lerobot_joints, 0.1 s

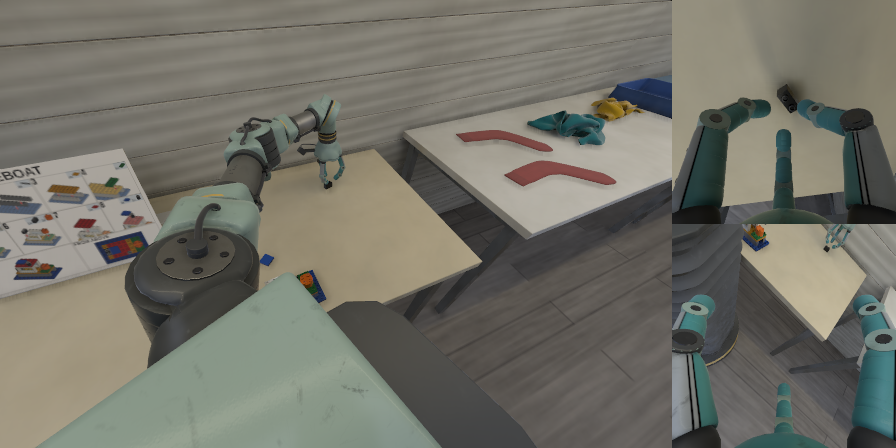R joints 48 58 -22 118 -89 100 -156, 386 -187 275, -4 82 -57, 100 3 -2, 142, tips 0 -82 147, 71 41 147, -71 41 147. L joints 72 59 -70 51 -133 106 42, 517 594 54, 1 0 -100, 9 100 0, 33, tips 0 25 147, 21 -12 146, -21 -13 146. Torso joints 281. Base. Camera 77 59 573, 44 49 -75, 75 -67 0
{"right_j1.pos": 47.5, "right_j2.pos": 58.3, "right_j3.pos": -21.7, "right_j4.pos": 118.1, "right_j5.pos": -89.2, "right_j6.pos": 99.9, "right_j7.pos": -156.5, "right_grip.pos": 100, "right_thumb_x.pos": 0.0, "right_thumb_y.pos": -81.8, "right_thumb_z.pos": 146.7, "right_index_x.pos": 70.7, "right_index_y.pos": 40.8, "right_index_z.pos": 146.7, "right_middle_x.pos": -70.7, "right_middle_y.pos": 40.8, "right_middle_z.pos": 146.7, "left_j1.pos": 71.7, "left_j2.pos": 59.4, "left_j3.pos": -69.5, "left_j4.pos": 51.1, "left_j5.pos": -133.3, "left_j6.pos": 105.5, "left_j7.pos": 41.9, "left_grip.pos": 23, "left_thumb_x.pos": 0.0, "left_thumb_y.pos": 24.6, "left_thumb_z.pos": 146.6, "left_index_x.pos": 21.0, "left_index_y.pos": -12.4, "left_index_z.pos": 146.2, "left_middle_x.pos": -21.4, "left_middle_y.pos": -12.7, "left_middle_z.pos": 146.5, "t1.pos": 280.9, "forward.pos": 0.0, "left.pos": 0.0, "turn_left.pos": 0.0}

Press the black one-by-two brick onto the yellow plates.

{"right_j1.pos": 47.5, "right_j2.pos": 58.3, "right_j3.pos": -21.6, "right_j4.pos": 118.1, "right_j5.pos": -89.2, "right_j6.pos": 99.9, "right_j7.pos": -156.5, "right_grip.pos": 100, "right_thumb_x.pos": 0.0, "right_thumb_y.pos": -81.8, "right_thumb_z.pos": 146.7, "right_index_x.pos": 70.7, "right_index_y.pos": 40.8, "right_index_z.pos": 146.8, "right_middle_x.pos": -70.7, "right_middle_y.pos": 40.8, "right_middle_z.pos": 146.8, "left_j1.pos": 71.7, "left_j2.pos": 58.8, "left_j3.pos": -69.6, "left_j4.pos": 49.3, "left_j5.pos": -133.3, "left_j6.pos": 105.3, "left_j7.pos": 41.4, "left_grip.pos": 24, "left_thumb_x.pos": 0.0, "left_thumb_y.pos": 24.8, "left_thumb_z.pos": 146.7, "left_index_x.pos": 21.3, "left_index_y.pos": -12.5, "left_index_z.pos": 146.3, "left_middle_x.pos": -21.7, "left_middle_y.pos": -12.8, "left_middle_z.pos": 146.6, "t1.pos": 281.0, "forward.pos": 0.2, "left.pos": 0.0, "turn_left.pos": 0.0}
